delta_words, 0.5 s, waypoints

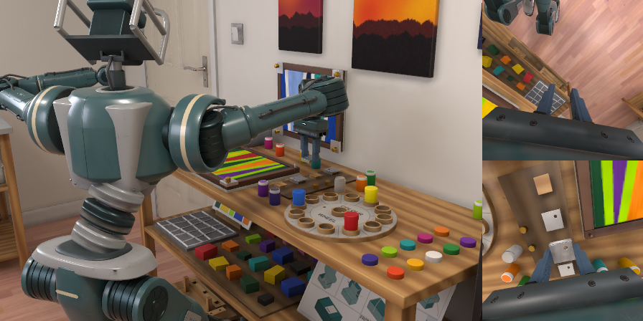R 202 463 1543, 0 100 0, -55 1 83, 40. L -428 417 1637, 0 100 0, -90 0 44, 30. Base. Camera 541, -1 29 96, 100 3 0

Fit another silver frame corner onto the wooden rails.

R left 138 up 12 near 7 tipaway 0 close 40 L right 0 B500500500
